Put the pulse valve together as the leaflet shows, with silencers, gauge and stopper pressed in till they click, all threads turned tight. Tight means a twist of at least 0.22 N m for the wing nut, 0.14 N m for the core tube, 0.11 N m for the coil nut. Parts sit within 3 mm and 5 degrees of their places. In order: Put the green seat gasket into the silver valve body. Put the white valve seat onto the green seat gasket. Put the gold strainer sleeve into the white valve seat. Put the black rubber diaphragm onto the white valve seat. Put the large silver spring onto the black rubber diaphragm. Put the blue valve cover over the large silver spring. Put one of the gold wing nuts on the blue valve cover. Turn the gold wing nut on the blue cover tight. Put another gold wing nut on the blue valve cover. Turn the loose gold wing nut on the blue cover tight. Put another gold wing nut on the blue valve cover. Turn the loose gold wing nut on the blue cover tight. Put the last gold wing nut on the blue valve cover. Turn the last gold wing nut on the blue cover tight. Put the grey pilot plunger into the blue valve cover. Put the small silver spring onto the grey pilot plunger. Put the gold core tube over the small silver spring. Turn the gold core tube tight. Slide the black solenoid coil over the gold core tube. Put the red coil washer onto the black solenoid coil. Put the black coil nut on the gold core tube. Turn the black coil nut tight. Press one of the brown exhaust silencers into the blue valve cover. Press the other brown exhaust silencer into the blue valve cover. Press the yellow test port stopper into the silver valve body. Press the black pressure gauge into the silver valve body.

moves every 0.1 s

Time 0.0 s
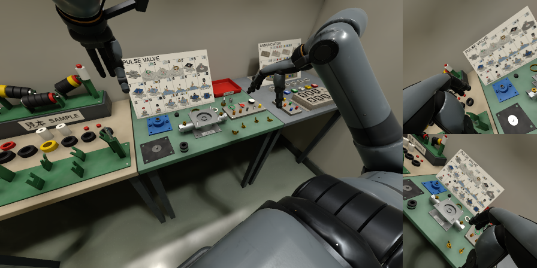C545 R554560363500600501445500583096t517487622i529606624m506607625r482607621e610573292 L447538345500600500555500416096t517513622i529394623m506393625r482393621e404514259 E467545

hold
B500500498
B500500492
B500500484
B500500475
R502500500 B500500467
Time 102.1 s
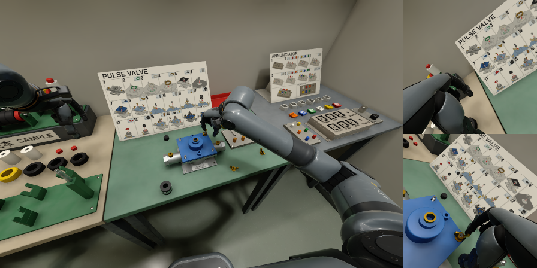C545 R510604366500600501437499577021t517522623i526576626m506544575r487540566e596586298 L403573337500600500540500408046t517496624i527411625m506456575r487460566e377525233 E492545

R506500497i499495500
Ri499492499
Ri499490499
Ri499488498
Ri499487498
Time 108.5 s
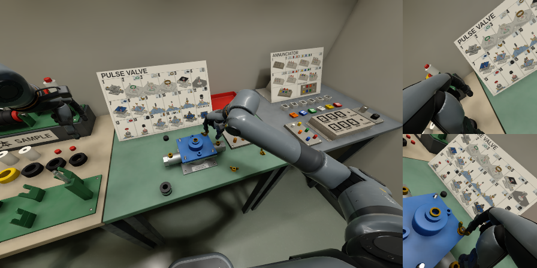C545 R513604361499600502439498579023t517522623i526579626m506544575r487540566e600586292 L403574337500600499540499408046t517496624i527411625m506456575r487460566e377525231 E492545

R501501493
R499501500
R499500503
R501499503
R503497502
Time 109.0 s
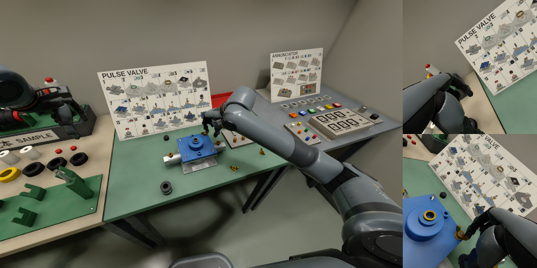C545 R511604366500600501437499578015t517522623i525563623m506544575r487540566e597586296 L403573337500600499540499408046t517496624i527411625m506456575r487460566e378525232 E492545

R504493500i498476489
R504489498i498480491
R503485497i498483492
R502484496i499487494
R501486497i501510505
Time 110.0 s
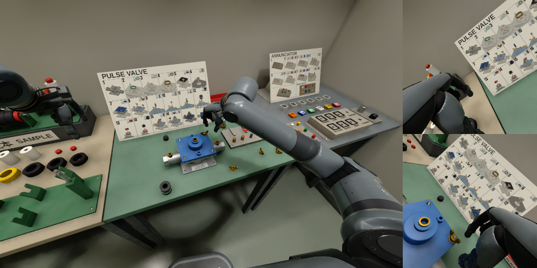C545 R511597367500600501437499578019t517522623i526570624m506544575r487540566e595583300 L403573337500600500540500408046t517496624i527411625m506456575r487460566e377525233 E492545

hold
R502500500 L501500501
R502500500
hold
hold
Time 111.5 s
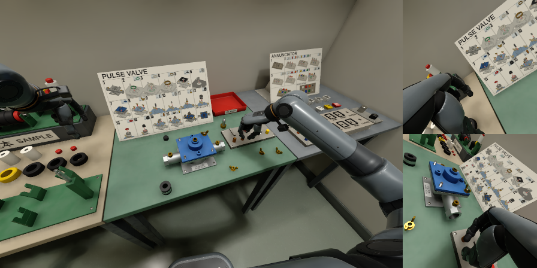C545 R551609362500600501411500546003t517533623i525561624m506544574r487540566e615579278 L403573338500600500540500408046t517496624i527411625m506456575r487460566e377525233 E492545

R544518495500487500500r500500501
R542516495500488500500
R534513496500490499500
R525510497500492499500
R513506498
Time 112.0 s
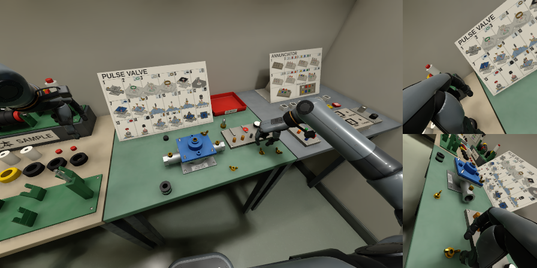C545 R569616361500600502404499528010t517528623i525565625m506544575r487540567e618578272 L403573337500600500540500408046t517496624i527411625m506456575r487460566e377525233 E492545

R504502499
hold
hold
R500500500
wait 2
R499500500
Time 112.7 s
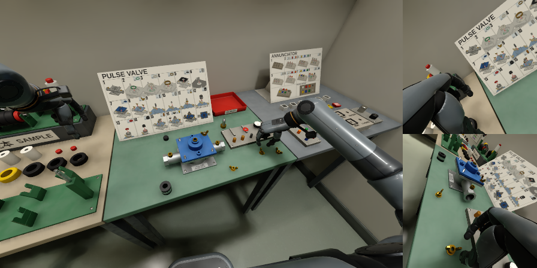C545 R570616360500600501404500528011t517527623i525565625m506544575r487540567e618578272 L403573337500600500540500408046t517496624i527411625m506456575r487460566e377525233 E492545

R499500500500499500500
hold
hold
R500506500
R499511500
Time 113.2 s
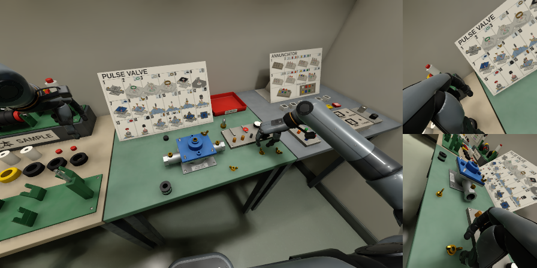C545 R569618361500600501404500527011t517527623i525565625m506544575r487540567e618579272 L403573338500600500540500408046t517496624i527411625m506456575r487460566e377525233 E492545

R499514500
R500515500
R500513500
R500509500
R500505499
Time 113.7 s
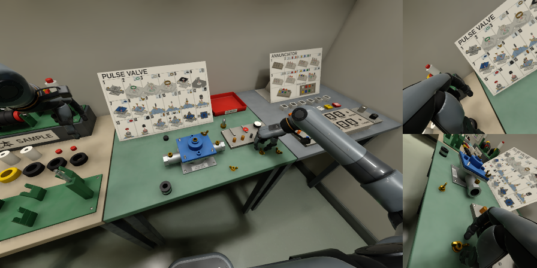C545 R569624361500600501404500527011t517527623i525565625m506544575r487540567e617581271 L403573337500600500540500408046t517496624i527411625m506456575r487460566e377525233 E492545

hold
R500500500
hold
Rt500502500i500497500
Rt500504500i500494500
hold
Rt500504500i500494499
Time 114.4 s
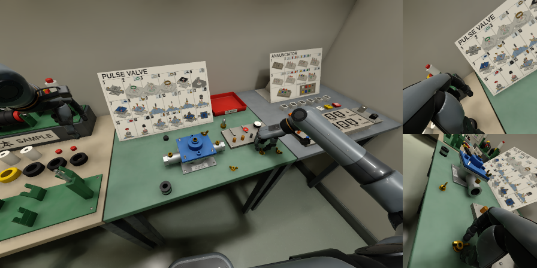C545 R569625361500600501404500527005t517530623i525561625m506544575r487540567e617581271 L403573337500600500540500408046t517496624i527411625m506456575r487460566e377525233 E492545

Rt500503501i500494500
Rt500503500
Rt500504500i500495500
Rt500505500i500494500
Rt500505500
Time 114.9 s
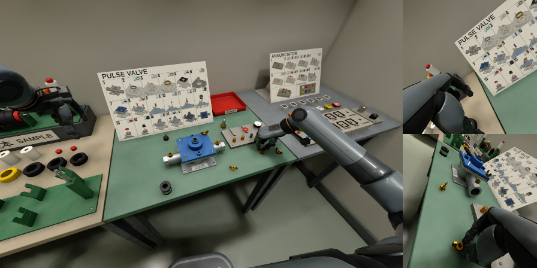C545 R569625361500600501404500527000t517535624i524554625m506544575r487540567e617581271 L403573337500600500540500408046t517496624i527411625m506456575r487460566e377525233 E492545

Rt500505500
Rt500505498i499494497
Rt501510496i499489495m500500497r500500497
Rt502514494i499485493
Rm500500497r500500497
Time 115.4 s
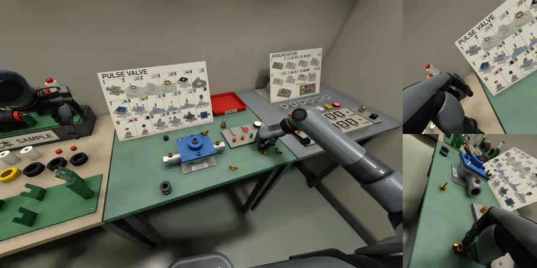C545 R569625361500600501404500527000t516538623i524551625m506544573r487540565e617581271 L403573337500600500540500408046t517496624i527411625m506456575r487460566e377525233 E492545

Rm500500497r500500497
Ri499486494m500500497r500500497
Rt504512496m500500497r500500497
R500499500
R500497500m500500497r500500497
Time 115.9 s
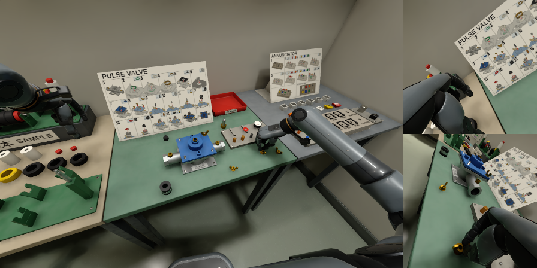C545 R569624361500600501404500527000t515538623i524551625m506544569r487540560e617581271 L403573337500600500540500408046t517496624i527411625m506456575r487460566e377525233 E492545

R499494500
R492488500
R482483500m500500497r500501498
R470479500500501501500
R461478500
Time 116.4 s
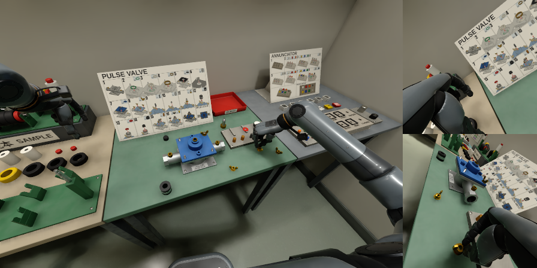C545 R562618360500600501404499528000t515538623i524551625m506544564r487541557e617580273 L403573337500600500540500408046t517496624i527411625m506456575r487460566e377525233 E492545

R455478500500501501500t505513496m500501499r500502499
R454478501
R453478501501501501500
R453478500501502501500
R454478500
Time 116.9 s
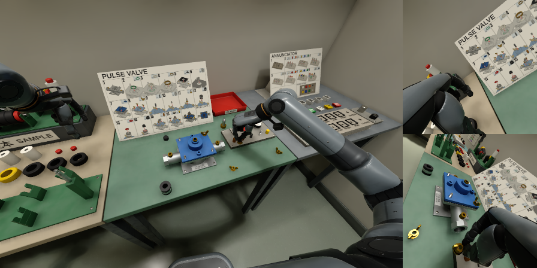C545 R537606360499600502405498530000t516538623i524551625m506545563r486543556e611581284 L403573337500600500540500408046t517496624i527411625m506456575r487460566e377525233 E492545

R454478500501501501500
R453478500501501501500
R454479500
R454478500501501501500
R454478500501501502500
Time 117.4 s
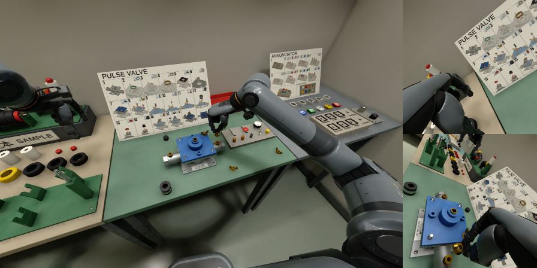C545 R512594360498600503405497532000t516538623i524551625m506545563r486543556e599580298 L403573337500600500540500408046t517496624i527411625m506456575r487460566e377525233 E492545

R453480500
R452482500500501501500
R452488500501502501500
R452496500
R459512499501501501500
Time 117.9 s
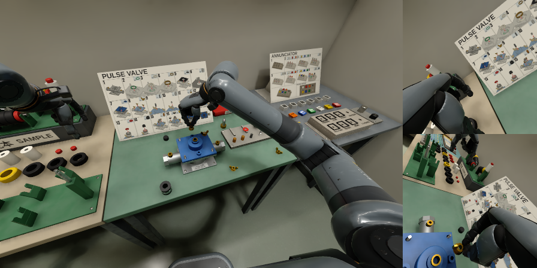C545 R487587360497600504406496534000t516538623i524551625m506545563r486543556e582578311 L403573337500600500540500408046t517496624i527411625m506456575r487460566e377525233 E492545

R468526499501501501500
R479530500501501501500
R487525500
R494514500
hold
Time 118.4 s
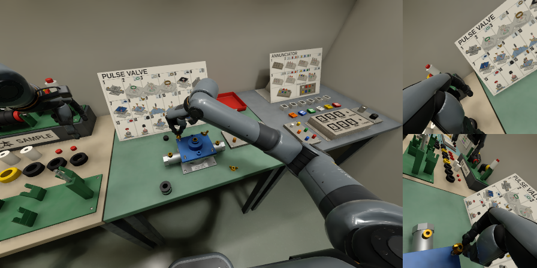C545 R476599360496600504407495535000t516538623i524551625m506545563r486543556e575582311 L403573337500600500540500408046t517496624i527411625m506456575r487460566e377525233 E492545

Rt506513496i499486494
hold
hold
hold
R501500500499500501500
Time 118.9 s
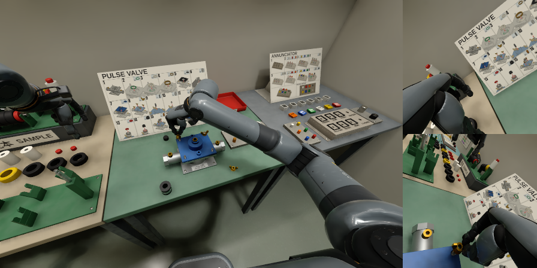C545 R476599360496600505407494535000t517538623i524551625m506545563r486543556e575583311 L403573337500600500540500408046t517496624i527411625m506456575r487460566e377525233 E492545

R502502502498500502500
R503503504498500503500
R502504503
R501504500499500501500
R500503499
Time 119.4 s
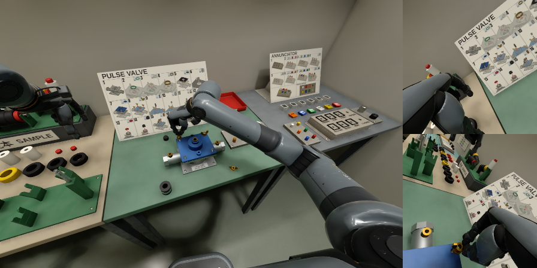C545 R476600361492600502407492535000t517538623i524551625m506545563r486543556e576584310 L403573337500600500540500408046t517496624i527411625m506456575r487460566e377525233 E492545

R500502500
R500502500
R500502500
R500503500
R500504500
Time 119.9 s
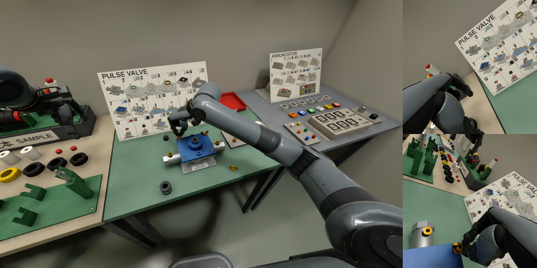C545 R476602361492600502407492535000t517538623i524551625m506545563r486543556e576584310 L403573337500600500540500408046t517496624i527411625m506456575r487460566e377525233 E492545

R500504500
hold
R500501500
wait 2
Rt504511496i499489495
R501501500500501499500t501504499i499496499
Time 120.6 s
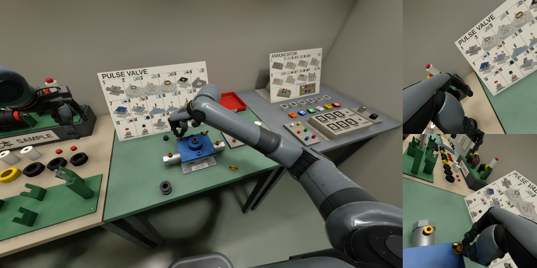C545 R476603361492600502407492535000t517538623i524551625m506545563r486543556e576585310 L403573338500600500540500408046t517496624i527411625m506456575r487460566e377525233 E492545

R500501501500507499500t500499500i500501500
R499500502500513499500i500501500
R501501502499515499500t500498500i500502499
R503501503499516498500t501498500i501504500
R504501502499516498500t501496500i501509500m500500501r500500501
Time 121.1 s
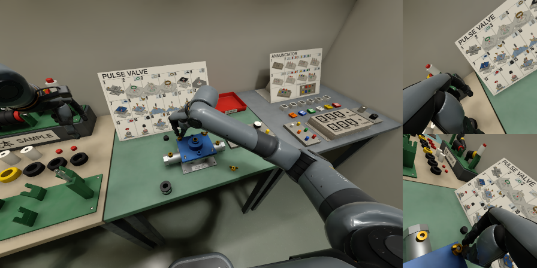C545 R477603362495600502418495557000t516534624i524551625m506545563r486543556e576586309 L403573338500600500540500408046t517496624i527411625m506456575r487460566e377525233 E492545

R504500500500516499500t501489500i502518499m500499505r500499505
R503500499500515499500t500485500i502521496m500500506r500497506
R501500498499515498500t500490499i502517498m500500506r500498507
R500500497499515498500t500496500i501506501m500500506r500499505
R499499497500515498500m500499505r500500504
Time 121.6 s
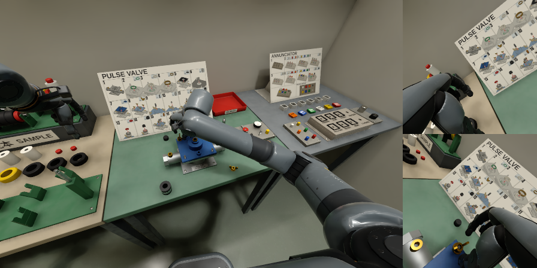C545 R478603361498600501438498578021t517521623i526573624m506544572r487540564e573588309 L403573337500600500540500408046t517496624i527411625m506456575r487460566e377525233 E492545

R500499497500515499500t500501500i500497501m500499504
R500500496499514499500r500500502
R500501497499509499500i500499500m500500501
R500500499
hold
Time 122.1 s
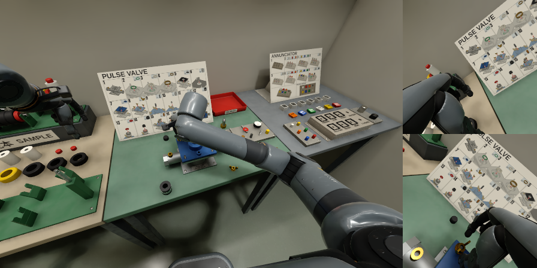C545 R478603360500600501451499587018t517522623i526571625m506544575r487540567e570589309 L403573337500600500540500408046t517496624i527411625m506456575r487460566e377525233 E492545

hold
R495500497
R490500494
R486500494
R483500498
R481500506
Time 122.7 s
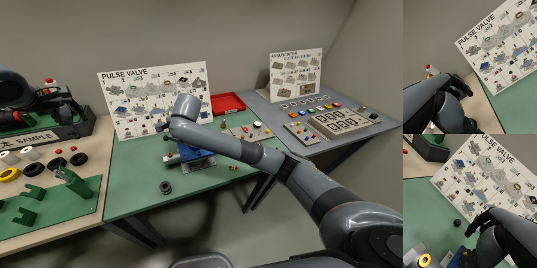C545 R473603358500600501451499587020t515521623i526571625m506544575r487540567e566589310 L403573337500600500540500408046t517496624i527411625m506456575r487460566e377525233 E492545

R484500515
R494500521t503503500
R506500522t502505500
R517500516t501506500e512495501
R524500507t499506500
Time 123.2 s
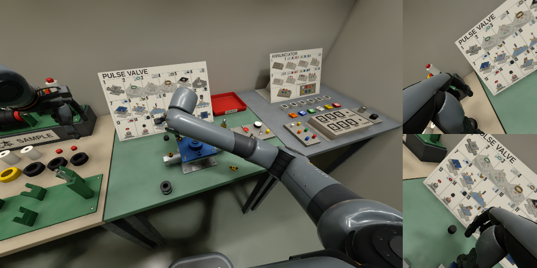C545 R472603367500600500451499587019t520521624i526571625m506544575r487540567e564586312 L403573338500600500540500408046t517496624i527411625m506456575r487460566e377525233 E492545

R524501494
R519502483t496500500
R508502477t496496500
R496501477t497494500
R483500483t499493500
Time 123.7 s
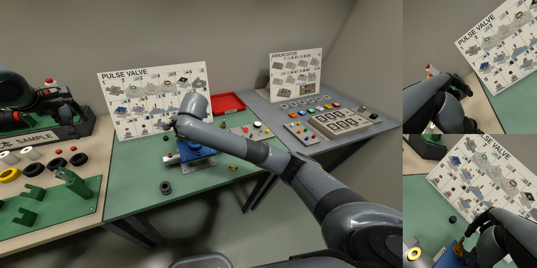C545 R478603359499600501451499587014t515527623i526571625m506544575r487540567e570589309 L403573337500600500540500408046t517496624i527411625m506456575r487460566e376525233 E492545

R476500492t501493500
R476500505t502495501
R482500515t503498501
R494500521t504501500
R506500523t504505500
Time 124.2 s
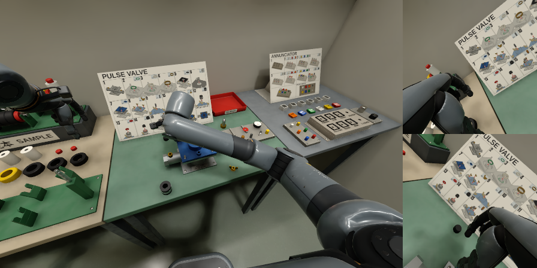C545 R469604363500600500451500587025t516515624i526571625m506544575r487540567e562587312 L403573338500600500540500408046t517496624i527411625m506456575r487460566e377525233 E492545

R516500517t502507499
R524501509t499508499
R525501496t497507499
R521501486t494504500
R511502479500500499500t493498501e514504494 L502499500
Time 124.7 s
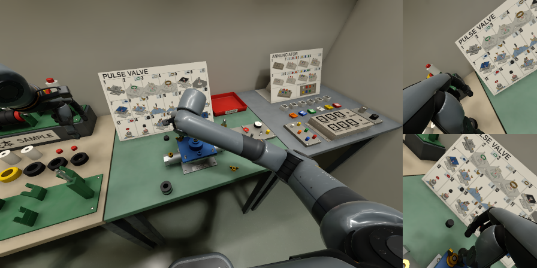C545 R478603364499600501451499587010t521531622i526571625m506544575r487540567e569588310 L403573337500600500540500408046t517496624i527411625m506456575r487460566e377525233 E492545

R500502477t493492502 L502499500
R486501482t496490501
R476501490t499491501 L499500499
R476500502t501493501
R481500513t504497501
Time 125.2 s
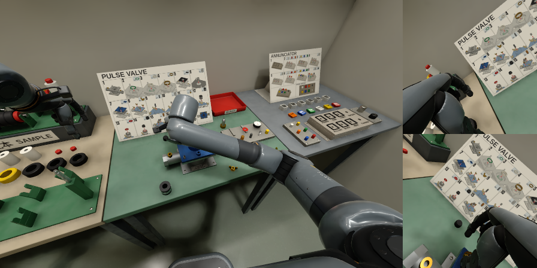C545 R471604359500600501451500587022t512518624i526571625m506544575r487540567e564588311 L403573338500600500540500408046t517496624i527411625m506456575r487460566e377525233 E492545

R491500520t505501500 L499500500
R503500523t505505500 L499500500
R515500518t503507499
R524501510t500509499 L501500501
R526501497t498507499 L502500501
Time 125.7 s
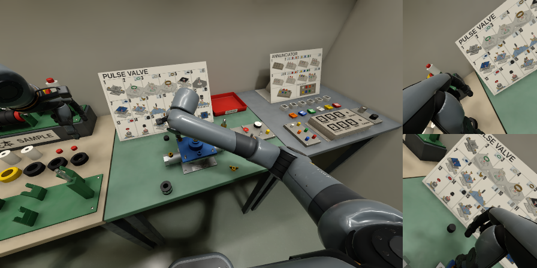C545 R474604367500600501451499587020t522521624i526571625m506544575r487540567e565587312 L403573337500600500540500408046t517496624i527411625m506456575r487460566e377525233 E492545

R523501487t495504499
R513502480t494499500
R501502477t494493501 L502499500
R487502481t497491501
R478501488t499492501 L499500499
